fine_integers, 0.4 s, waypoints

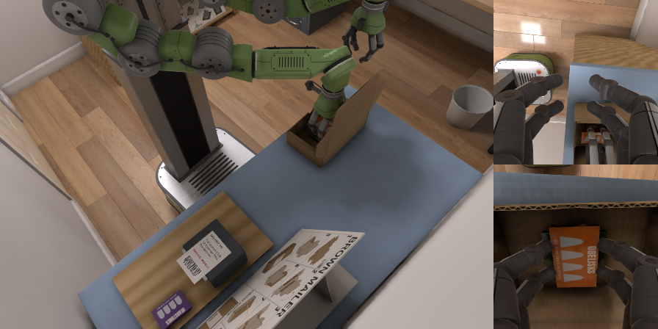R 501 185 39, -1 -1 -100, 1 100 -1, 50, tips 19 -33 146, 18 32 146, -18 33 146, -18 -33 146. L 438 413 135, 0 -9 -100, 100 0 0, 30, tips 19 23 147, 18 -23 147, -18 -23 147, -18 23 147. Base. Camera 861 -408 939, -42 31 -85, 70 70 -9
50131,18517,3893,-92,-31341,98,4968,1869,-3328,14633,1842,3241,14637,-1842,3262,14649,-1842,-3299,14618,43842,41309,13511,21805,21736,-961,2963,1854,2295,14685,1842,-2269,14659,-1842,-2271,14661,-1842,2256,14658,0,0,0

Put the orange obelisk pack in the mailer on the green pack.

50167,18577,3099,-116,-31389,48,5173,1869,-3432,14635,1842,3343,14638,-1842,3364,14650,-1842,-3402,14619,43802,41357,13515,21798,21733,-978,2979,1854,2273,14712,1842,-2286,14621,-1842,-2282,14624,-1842,2284,14622,6,51,2
